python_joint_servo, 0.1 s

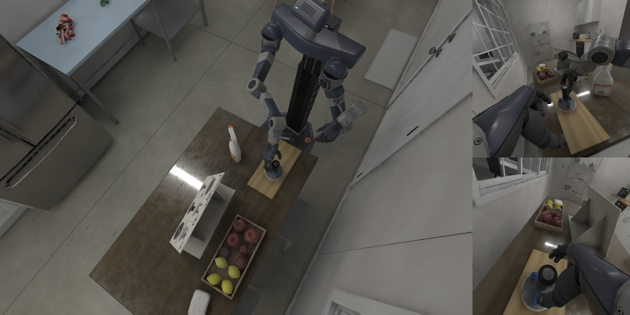R joints -28 80 -55 38 34 -66 65, 595 265 146, -2 35 -94, 100 6 0, 75, tips 15 2 124, 24 92 126, 6 91 125, -10 40 66, -22 39 59. L joints 74 44 -15 123 76 -111 23, 369 341 243, 28 -45 -85, -96 -20 -21, 47, tips 15 -4 124, 15 -89 126, 7 -44 74, -10 -40 66, -22 -39 60. Torso joints 621. Base. Camera 1056 512 1425, -25 -31 -92, -68 73 -6
right.servo_j([-0.487, 1.397, -0.962, 0.657, 0.595, -1.155, 1.129])
right.gripper.move(0.075)
right.move_thumb(0.015, 0.002, 0.124)
right.move_index(0.024, 0.092, 0.126)
right.move_middle(0.006, 0.091, 0.125)
right.move_ring(-0.010, 0.040, 0.066)
right.move_little(-0.022, 0.039, 0.059)
left.servo_j([1.294, 0.766, -0.256, 2.147, 1.319, -1.930, 0.395])
left.gripper.move(0.047)
left.move_thumb(0.015, -0.004, 0.124)
left.move_index(0.015, -0.089, 0.126)
left.move_middle(0.007, -0.044, 0.074)
left.move_ring(-0.010, -0.040, 0.066)
left.move_little(-0.022, -0.039, 0.060)
torso.move(0.621)
base.move(0.000, 0.000, 0.000)

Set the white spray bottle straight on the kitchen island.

right.servo_j([-0.425, 1.445, -0.952, 0.792, 0.616, -1.287, 1.028])
right.move_thumb(0.015, 0.001, 0.125)
right.move_middle(0.006, 0.092, 0.125)
right.move_ring(-0.010, 0.040, 0.065)
right.move_little(-0.021, 0.040, 0.059)
left.servo_j([1.293, 0.767, -0.257, 2.149, 1.319, -1.930, 0.397])
left.gripper.move(0.048)
left.move_thumb(0.015, -0.003, 0.124)
left.move_index(0.015, -0.090, 0.126)
left.move_middle(0.007, -0.044, 0.073)
left.move_little(-0.021, -0.039, 0.059)
